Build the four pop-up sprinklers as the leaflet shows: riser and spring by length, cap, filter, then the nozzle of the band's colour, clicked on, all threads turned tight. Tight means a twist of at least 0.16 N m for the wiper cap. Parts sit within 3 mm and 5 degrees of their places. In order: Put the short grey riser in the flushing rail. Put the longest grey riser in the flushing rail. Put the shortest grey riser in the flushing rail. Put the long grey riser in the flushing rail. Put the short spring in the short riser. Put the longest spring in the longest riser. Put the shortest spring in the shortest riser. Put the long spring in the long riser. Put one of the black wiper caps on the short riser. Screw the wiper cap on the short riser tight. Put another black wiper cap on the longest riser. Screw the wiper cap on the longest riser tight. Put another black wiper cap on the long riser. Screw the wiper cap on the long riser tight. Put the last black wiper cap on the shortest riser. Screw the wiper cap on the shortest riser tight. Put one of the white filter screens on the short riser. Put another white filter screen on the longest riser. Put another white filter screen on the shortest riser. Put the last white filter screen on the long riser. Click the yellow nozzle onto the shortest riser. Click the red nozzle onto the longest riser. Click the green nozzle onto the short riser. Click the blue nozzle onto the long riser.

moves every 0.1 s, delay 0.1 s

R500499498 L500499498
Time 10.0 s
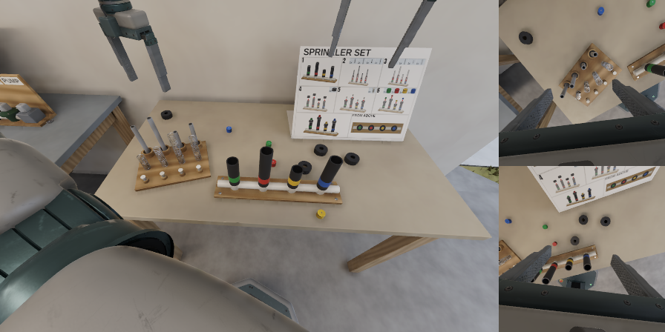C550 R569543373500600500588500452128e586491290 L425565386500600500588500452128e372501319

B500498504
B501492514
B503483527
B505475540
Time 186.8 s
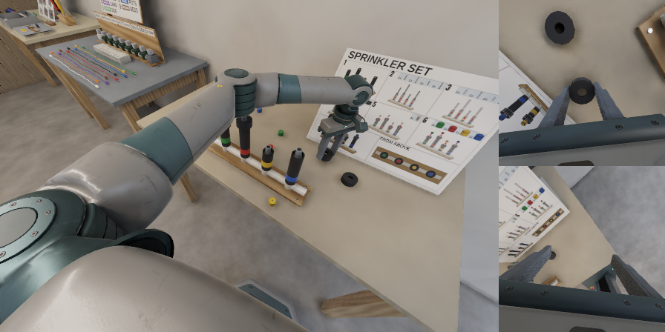C550 R641536308500600500509500400128e636482224 L575630373500600500407500463051e491557360

L481456480500478500500
L478459476499478500500
L476460475499478501500
L475462473499478501500
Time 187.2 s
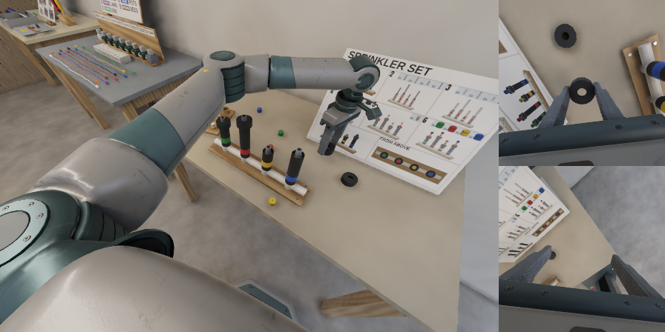C550 R641536308500600500509500400128e636482224 L569615367501600501419501441051e484549363

L474463472499477501500
L473465471499477500500
L472466471499477500500e480480504
L472467470499477500500
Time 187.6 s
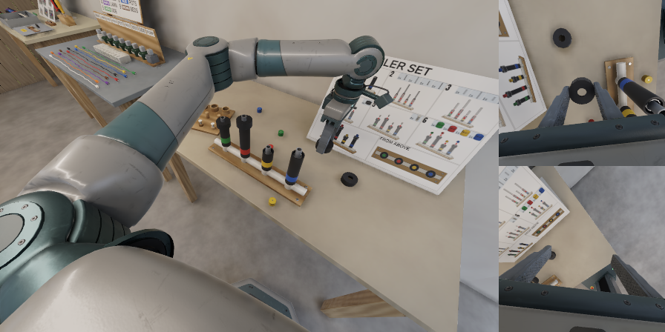C550 R642536308500600500509500400128e636482224 L561603358501600501438501421051e477542365

L471467470499477501500
L471468469499478501500
L471469468499478501500
L473474470499479500500
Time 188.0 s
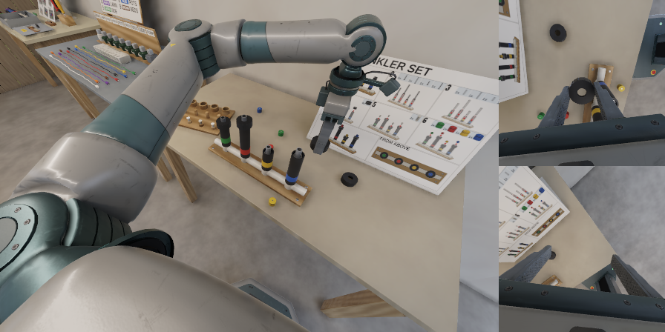C550 R642536308500600500509500400128e636482224 L551592348501600501461501408051e470535367

L476481474499482501500
L482488481499487501500
L489494489
hold
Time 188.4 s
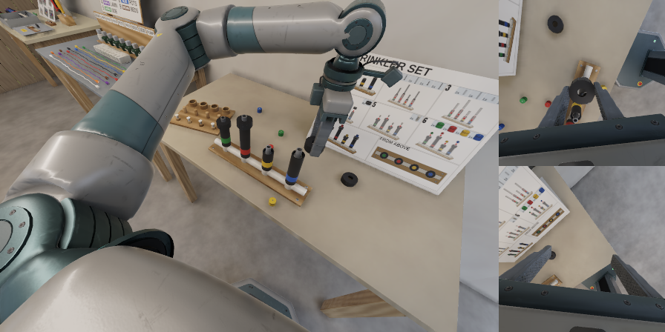C550 R642536308500600500509500400128e637482224 L544586340500600501480501402051e465530367

hold
hold
hold
L490500501
L482501502e483500502
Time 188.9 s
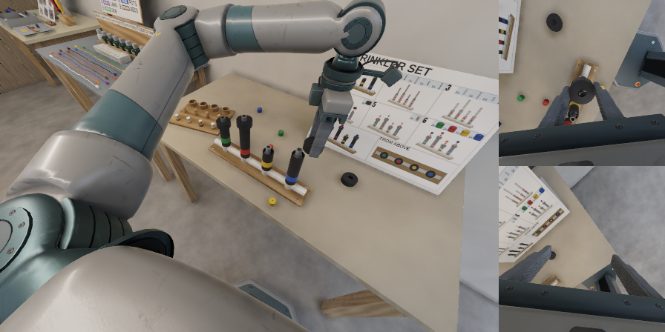C550 R642536308500600500509500400128e636482224 L544586339499600500482500402051e464530367

L477503504
L478506503
L484509502
L491511501
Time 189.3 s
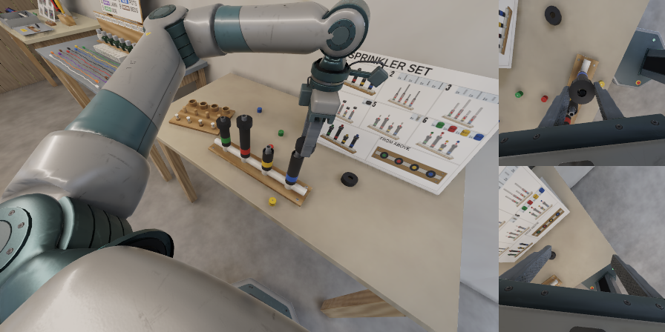C550 R642536308500600500509500400128e636482224 L538587340500600500481500402051e458530367

L496510500
L498507500
L499504499
L499503499
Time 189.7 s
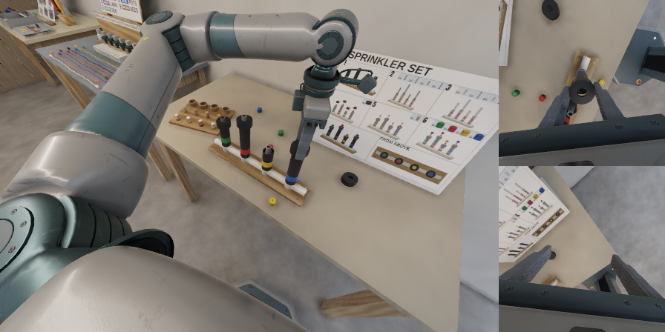C550 R642536308500600500509500400128e636482224 L535590341500600500481500402051e456532368

L499503499
L499503499
L499504500
L499506500
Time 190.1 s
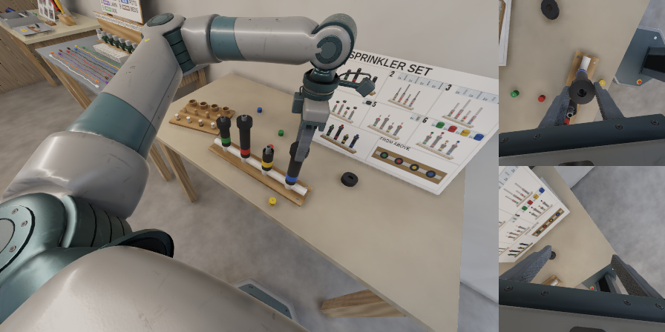C550 R642536308500600500509500400128e636482224 L536592341499600500481500402051e456533368

hold
hold
L499500499
hold
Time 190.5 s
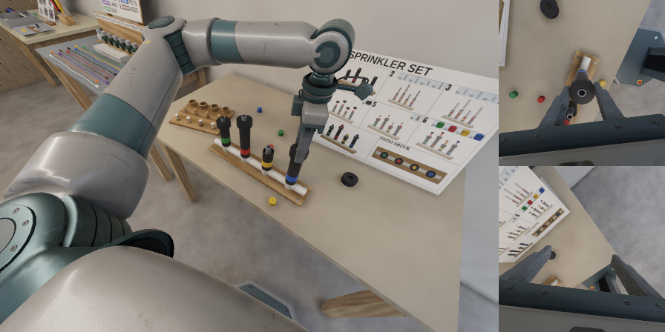C550 R642536308500600500509500400128e636482224 L536593341500600500481500402051e456534368

hold
L499501499
L499503499500504499500
L499503500500521499500
L499502500500542500500
L498500499500557500500
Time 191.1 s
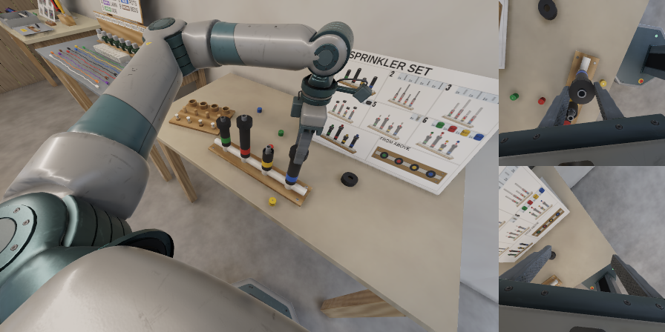C550 R642536308500600500509500400128e636482224 L536594341500600500475500403051e456535368

L498500499500564500500e501509501
L499500499500565500500
L499500499500565500500
L499500500500565500500e501508501
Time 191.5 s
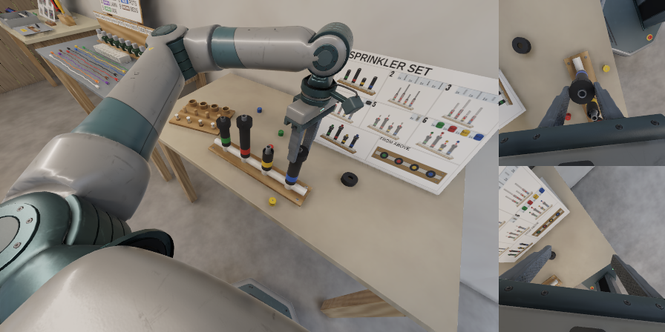C550 R642536308500600500509500400128e636482224 L536594341500600500418500443051e456538369

L499500500500565500500
L499500500500565500500
L499500500500565500500
L499500500500566500500
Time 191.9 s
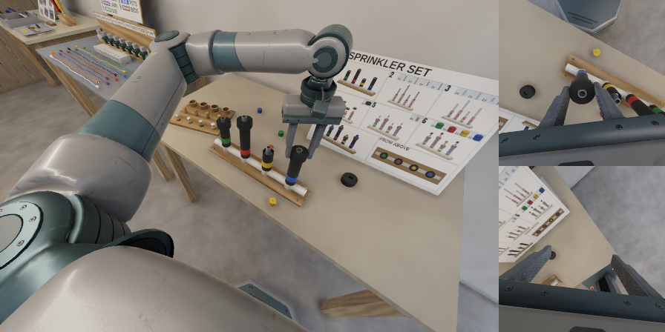C550 R642536308500600500509500400128e637483224 L536595341500600500401500516051e457541369

L499500500500566500500e502506500
L499500500500565500500
L499500499500561500500
L499500499500543500500
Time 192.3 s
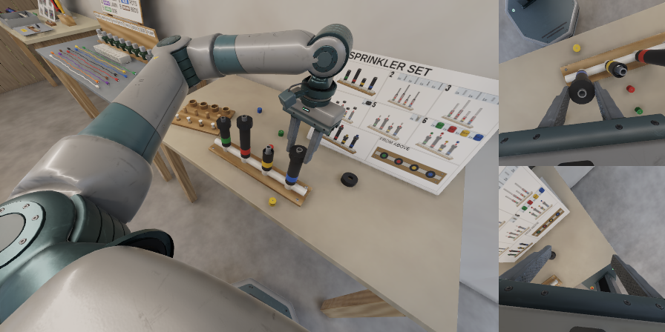C550 R642536308500600500509500400128e637482224 L536595341500600500442500581051e457543369

L499500499500523500500
hold
L499500499500502500500
hold
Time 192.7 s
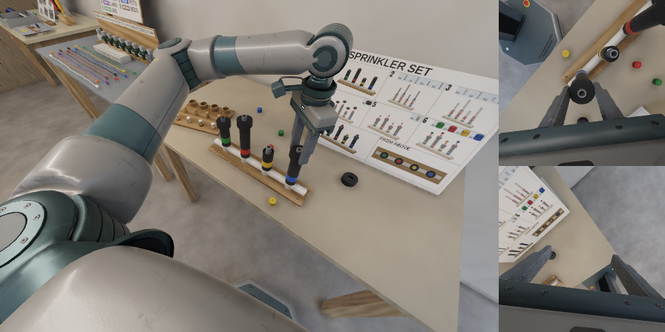C550 R642536308500600500509500400128e636482224 L535595341500600500476500597051e457544369

hold
L499500499500500500515
hold
hold
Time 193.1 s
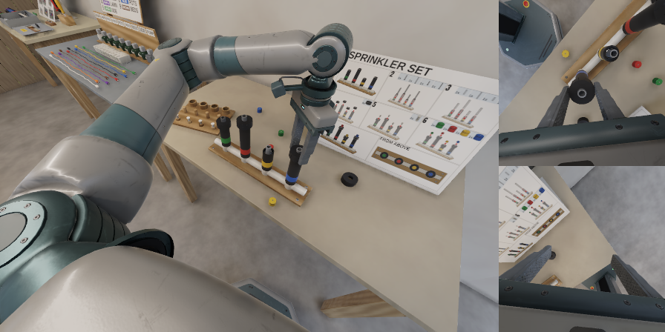C550 R642536308500600500509500400128e636482224 L535595341500600500476500597066e457544369

hold
L499499500500496500500
L499499500500479500500
L499499500500458500500
L499499499500443500500e498493500
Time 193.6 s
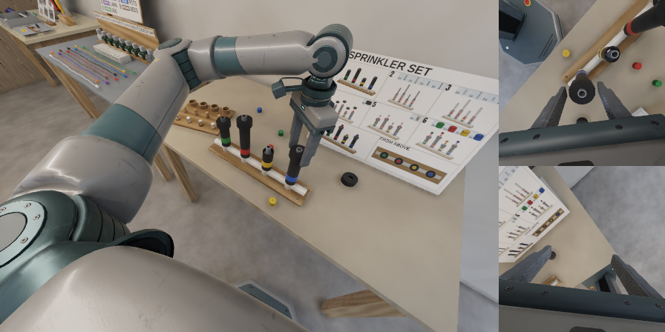C550 R642536308500600500509500400128e636482224 L535595341500600500470500595066e457544369

L499499499500436500500
L499499499500435500500
L499499499500435500500
L499499500501435500500
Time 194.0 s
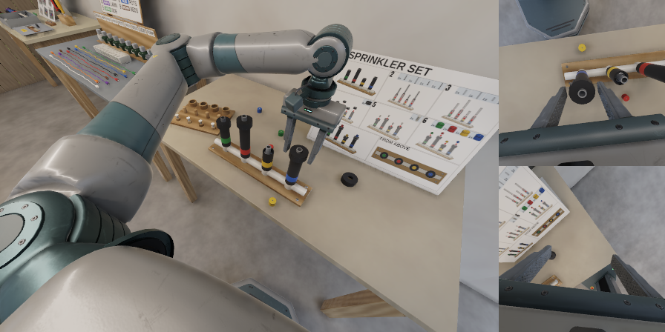C550 R642536308500600500509500400128e636482224 L535595341500600500415500553066e457542369

L499499500501435500500e500491499
L499499499500435500500
L499499499500435500500
L499499499500435500500
